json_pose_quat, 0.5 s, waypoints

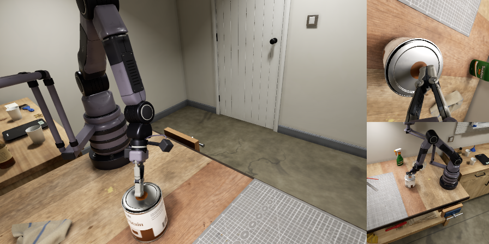R 209 -373 1015, -9 -48 -87, -15 -86 49, 0. Camera 373 -790 1418, -6 88 -46, 99 1 -11
{"arm": {"position": [0.209, -0.373, 1.015], "rotation": [0.254, 0.963, -0.084, -0.025], "gripper": 0.000}}

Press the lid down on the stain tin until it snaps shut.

{"arm": {"position": [0.209, -0.371, 1.027], "gripper": 0.040}}
